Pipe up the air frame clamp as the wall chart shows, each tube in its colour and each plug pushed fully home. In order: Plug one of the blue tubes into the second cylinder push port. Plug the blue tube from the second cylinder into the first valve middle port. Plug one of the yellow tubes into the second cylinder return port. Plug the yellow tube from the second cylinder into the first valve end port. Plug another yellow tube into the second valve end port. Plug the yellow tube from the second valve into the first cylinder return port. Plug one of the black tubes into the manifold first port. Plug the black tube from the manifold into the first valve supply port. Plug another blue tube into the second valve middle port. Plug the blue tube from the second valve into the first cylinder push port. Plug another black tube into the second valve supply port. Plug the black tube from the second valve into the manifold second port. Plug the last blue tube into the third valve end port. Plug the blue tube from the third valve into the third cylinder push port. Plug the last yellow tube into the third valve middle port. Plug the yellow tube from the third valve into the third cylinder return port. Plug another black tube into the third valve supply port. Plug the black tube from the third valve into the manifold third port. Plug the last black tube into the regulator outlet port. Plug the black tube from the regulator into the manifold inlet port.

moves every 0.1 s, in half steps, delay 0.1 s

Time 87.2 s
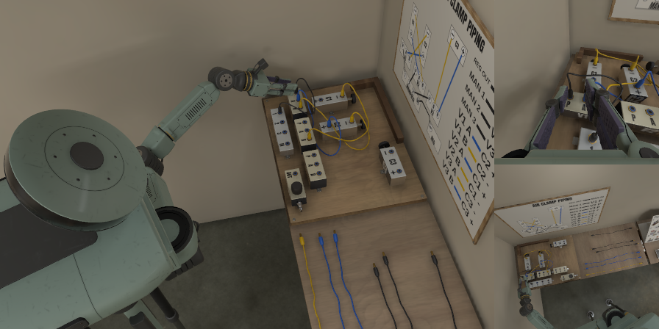C553 R501794554583551524529498404030e389786478

R525460372494544525500
R534480363496554530500
R536492361499560534500
R538500361503562536500
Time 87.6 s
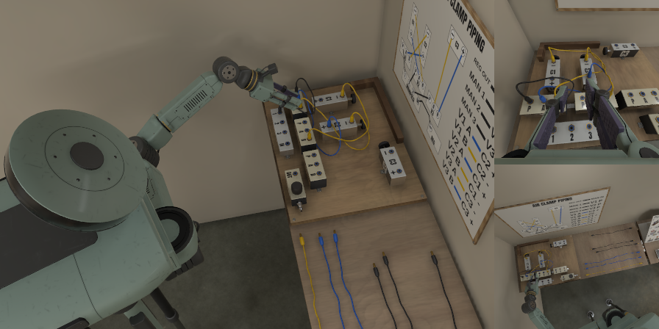C553 R506788530576565499500499400030e390778479

R538502359507566536500
R537504355511570537500
R536504357517570537500
R536504357521570535500
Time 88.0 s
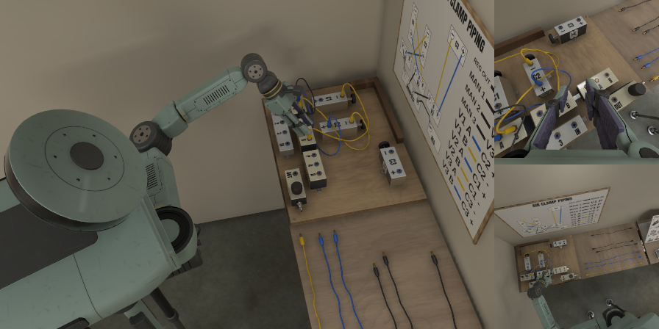C553 R513789501550583475456499410030e402768483

R535502353524572532500
R533504353528570528500
R531506353530568524500
R529516353532564520500
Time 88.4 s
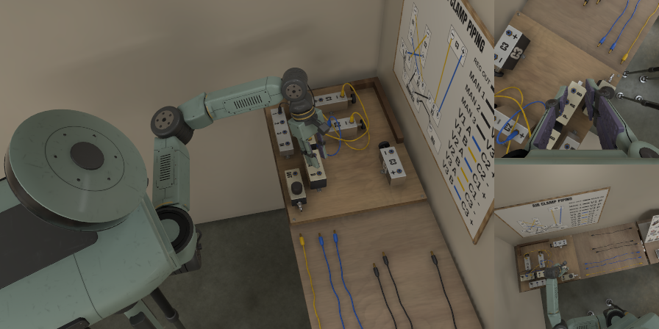C553 R521790468515596477415500447030e425754485

R527528356531562516500
R524550364531556510500
R521564378527548506500
R518580394522540502500
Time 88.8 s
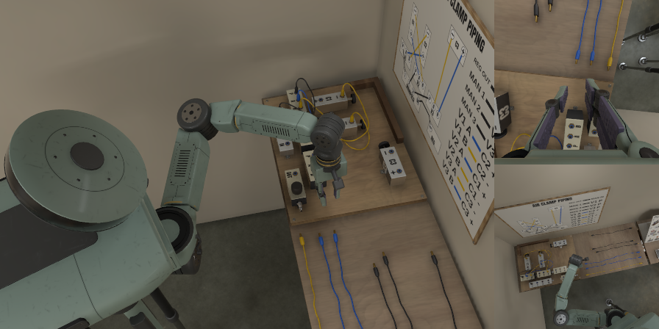C553 R525797443501600495402500481030e440749483

R514580419516532501500
R508568447508518499500
R505552466504510500500
R503528484
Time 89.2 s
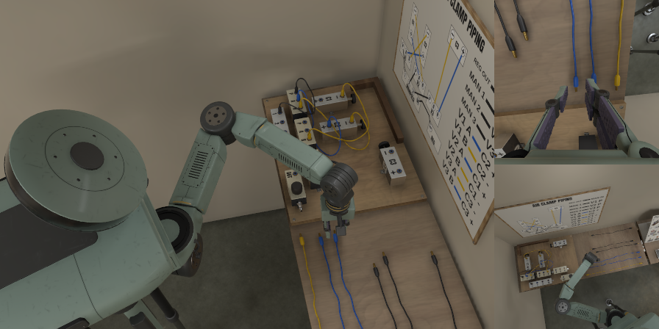C553 R528813428500600505400500500030e456750479

R502510494
hold
hold
hold
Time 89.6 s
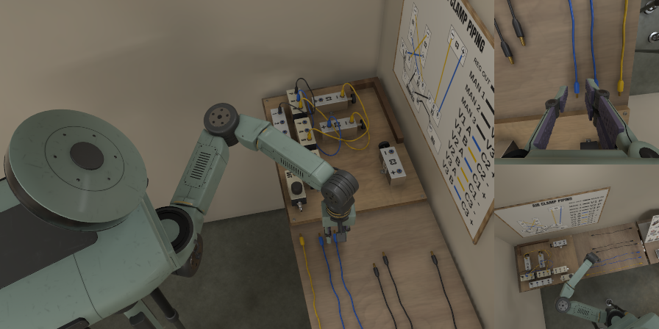C553 R528815426500600505400500501030e458752479

R500524500500496500489
R500546498500492500500
R500552498
R500540500
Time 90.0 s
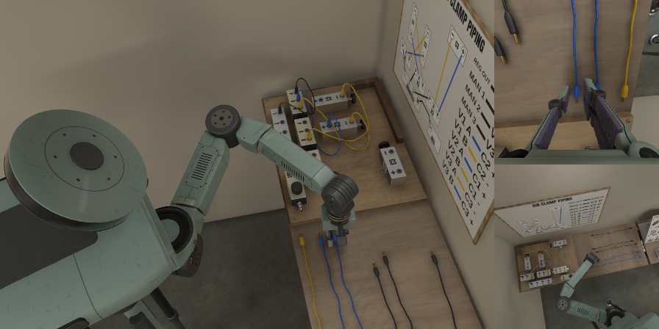C553 R528822426500600505400500497019e458755479

R498522500
R500506500
R500500500
hold
R500500500500498500481
hold
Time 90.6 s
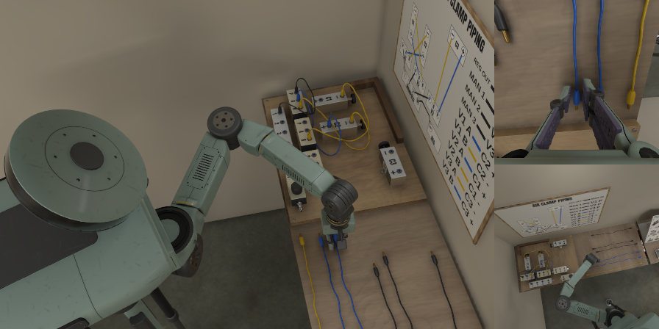C553 R528825426500600505400500497019e459756479

hold
hold
hold
hold
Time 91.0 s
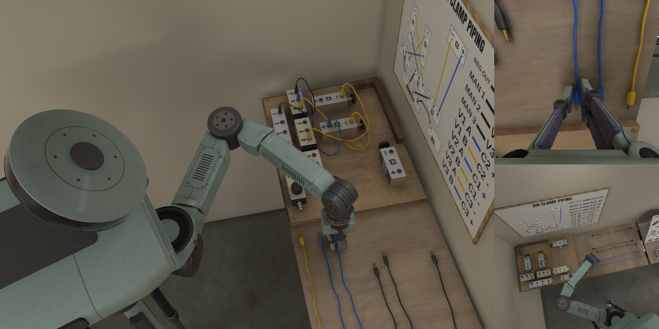C553 R528825426500600505400500497011e459756479

R500496500
R500472504
R499442512496496500500
R498410532488482499500
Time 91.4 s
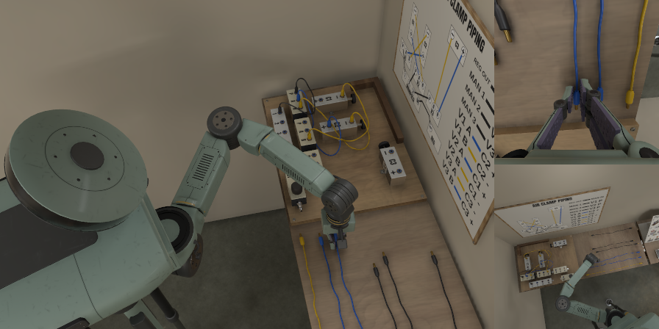C553 R528823426500600505400500497011e458755479

R496390556478466498500
R496382579469452494500
R493390593463444491500
R492404607461436487500
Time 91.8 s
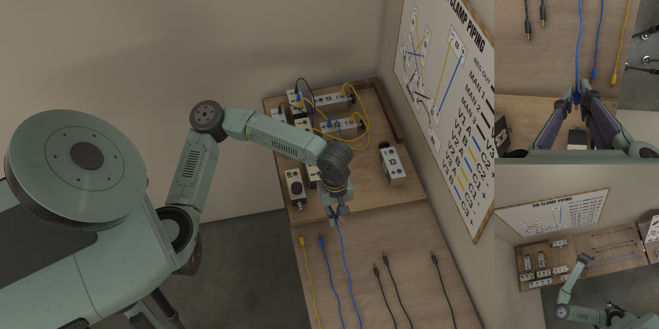C553 R528802436502600492403500476010e446750482

R489428617462434481500
R485450625464432477500
R483468626466432472500
R483480628470432468500
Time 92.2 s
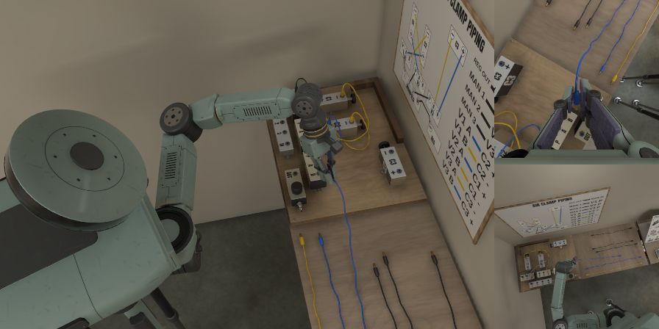C553 R525786460524593471424499435011e424755485

R482488632475430464500
R480490634481430459500
R478492636485430459500
R480498634491436461500
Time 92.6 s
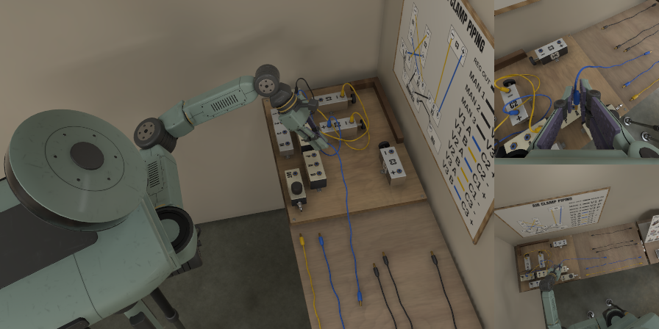C553 R522782487560576475464498407011e403768484

R480512634495440462500
R484538613500450468500
R488560587500462476500
R494566553501478486500
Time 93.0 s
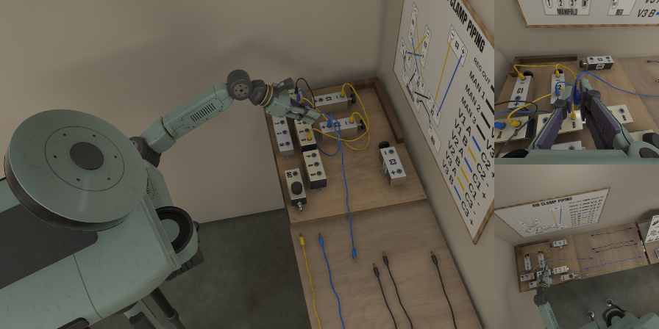C553 R517785513582557501504497400011e389781478

R496556526
R501534508502498500500
hold
hold
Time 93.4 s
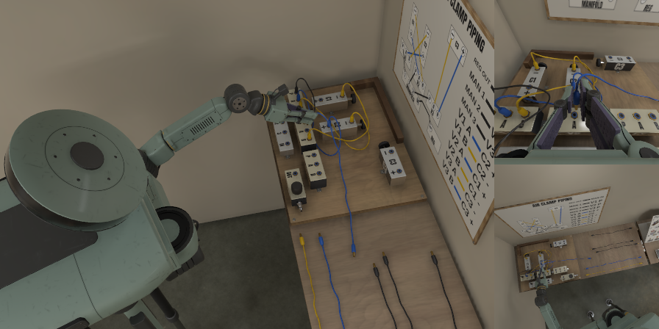C553 R517795521585551510513496401011e387789476

R500500500
hold
hold
hold
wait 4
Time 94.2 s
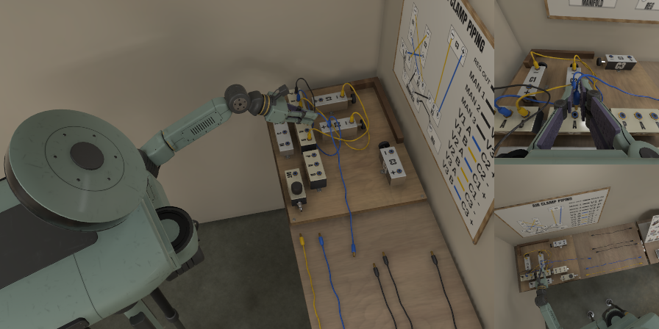C553 R517795521585551510513497401011e387789476

hold
hold
R500516500
R498530502
R498536502
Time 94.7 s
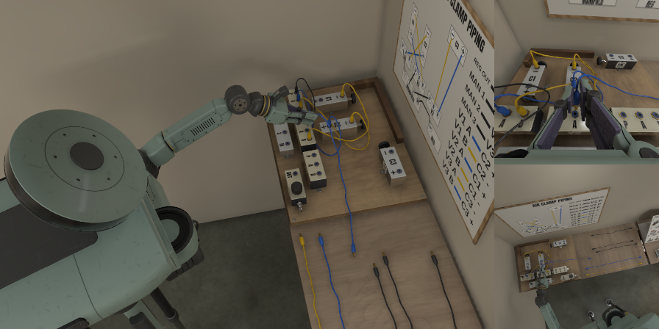C553 R517798521585551510513497401011e387791475

R498528500
R500522500
R500516500
R494510498
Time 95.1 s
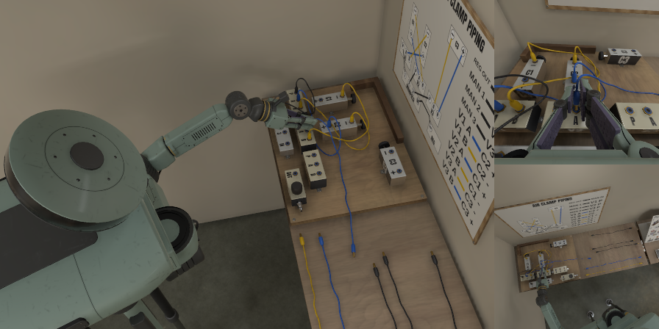C553 R516802521586551510513497401011e386794474

R490508497
R484508497
R482510497
R484518497
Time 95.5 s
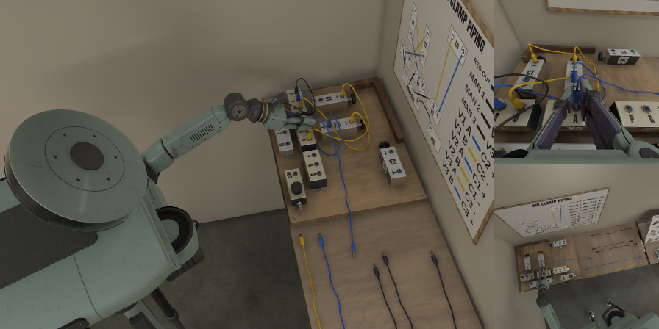C553 R515802521586550510513497401011e385794474

R492526499
R498526500500500500500
R500528500500500498500
R502528500
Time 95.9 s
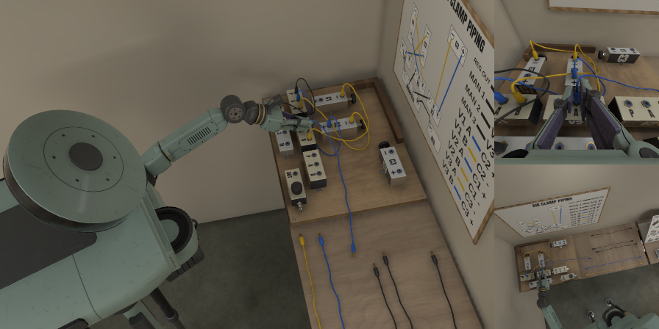C553 R513804520587548511514498401011e383796472

R502530500
hold
hold
R504508500
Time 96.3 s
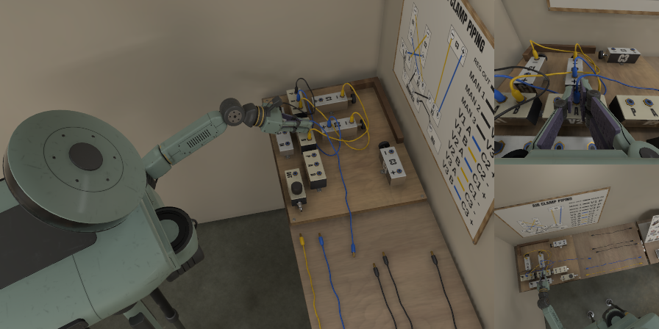C553 R513805521588546511514498401010e383799471

R504498500
R502496500
hold
hold
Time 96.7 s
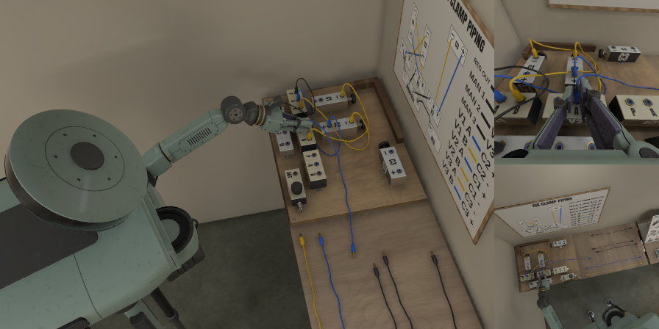C553 R513805521587549510514497401010e383797472

R502496498500500498519
hold
hold
hold
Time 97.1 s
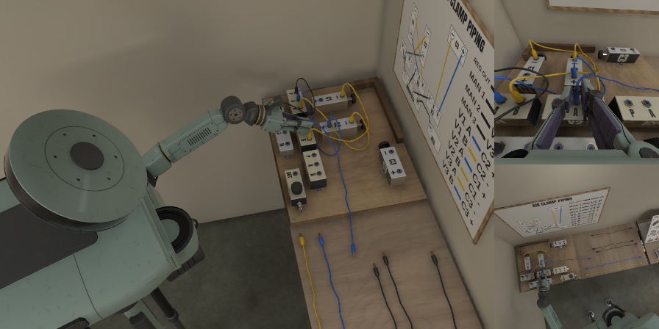C553 R513804520587548510514497401023e383797472

hold
hold
R486492499
R464478495
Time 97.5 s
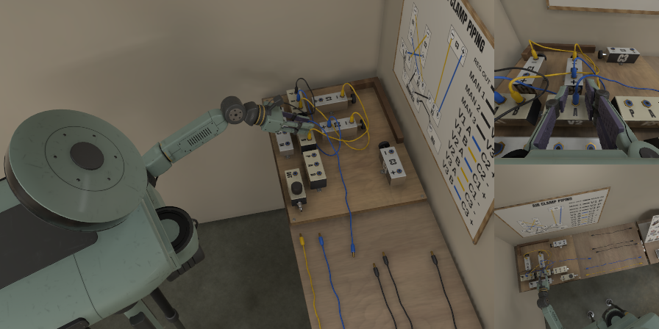C553 R513804520587548510513497401030e383797472

R460454475498494504500
R480430441497488512500
R509428411495478520500
R532448387494468529500
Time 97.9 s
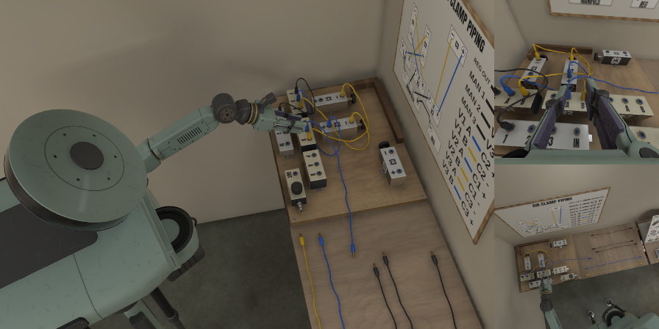C553 R507793512583553515520497402030e377790470

R547476374489462535500
R554492368485454539500
R555500372479450540500
R555502372475446540500
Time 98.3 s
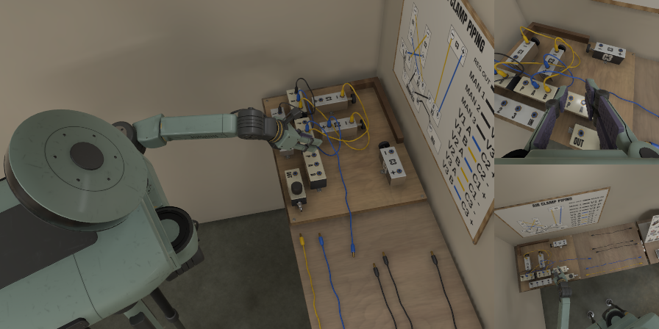C553 R517789486560573531548498412030e387759477

R553502372469442538500e702414519
R552504370465440539500e707454507
R549510372462444533500e684480490
R549520372460446529500
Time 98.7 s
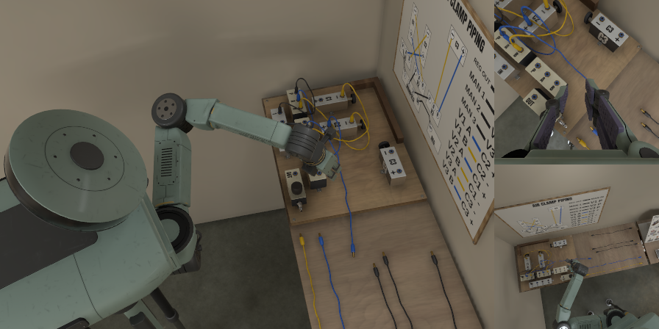C553 R527790460525592530579499439030e426739481

R547536376460448523500
R543556382461450519500
R537574399465458513500
R528586420471466508500
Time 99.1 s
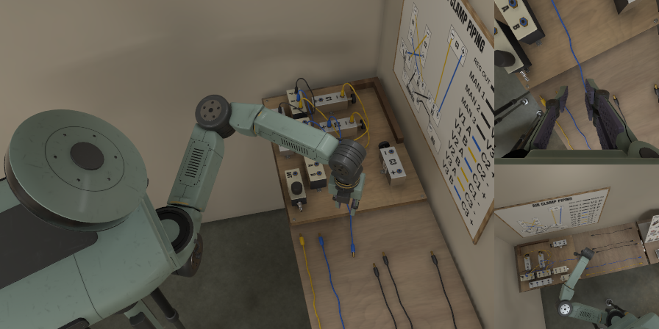C553 R536798435502600508596501471030e455740476

R518582445478476504500
R511568463
R508546479494496498500
R503520492
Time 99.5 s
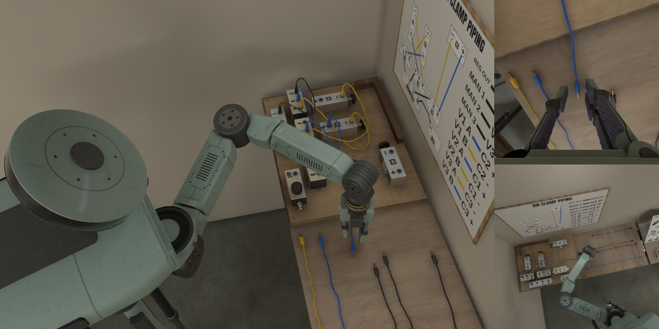C553 R540814424498600496599501485030e465749475

R500506500
hold
hold
R498522502496492500489
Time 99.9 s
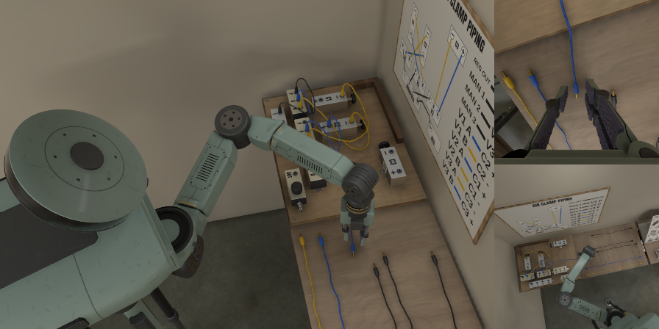C553 R540815424499600495599500486030e465751475

R496544504492484501500
R496550502494486500500
R498538500
R500520498
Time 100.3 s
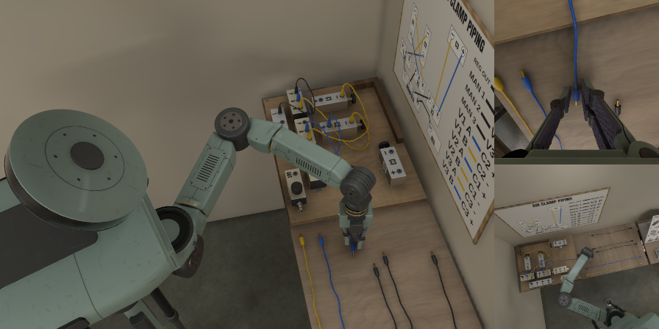C553 R540823424499600491600500494019e464755477

R500508500
hold
R500500500
R500500500500500498481
hold
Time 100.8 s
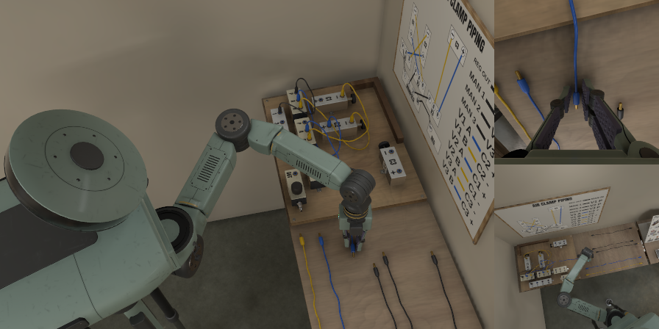C553 R540825424499600491600500493019e464756477

hold
hold
hold
hold
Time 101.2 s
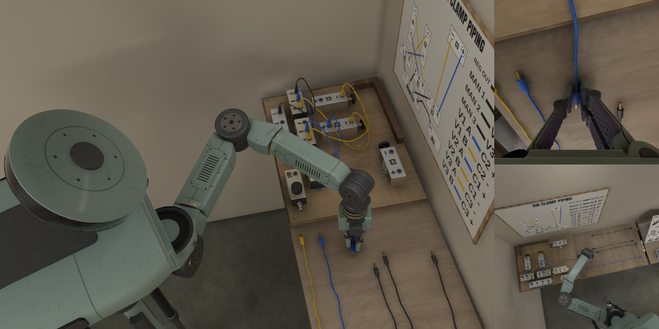C553 R540825424500600491600499493011e464756477

R500494500
R500470504
R501440512502502500500e492476499
R498406532508510499500e488458495
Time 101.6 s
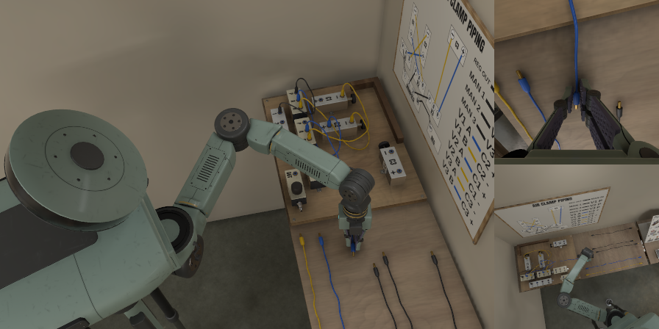C553 R540822424500600491600499493010e463755477

R498386554514520499500
R498382576520526499500
R497390590526530496500
R494412609527534492500
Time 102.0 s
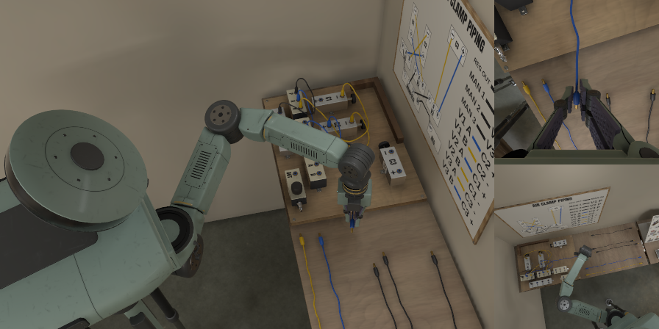C553 R540801434501600500598499482010e459744476

R493432623529538490500
R492458633531540488500
R492474639533542484500
R490488641531542480500
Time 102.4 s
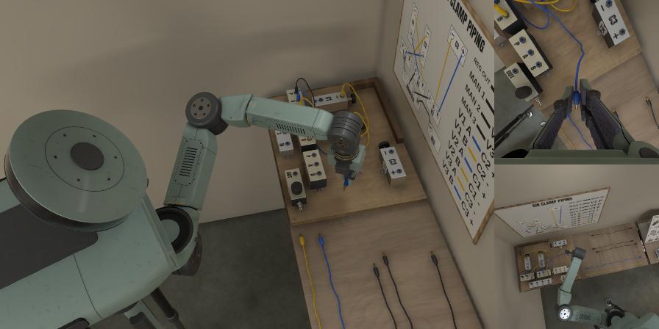C553 R538786459511598519590499456010e447737477

R491492643530544478500
R489492645528544474500
R488494639526542472500
R489494645524542470500
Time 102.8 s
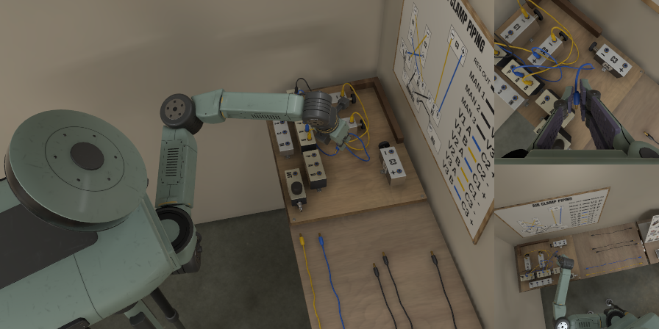C553 R536784487533589532572498431010e428743482

R489494643522542470500
R489494643518540471500
R487496647514538469500
R489504645512534471500
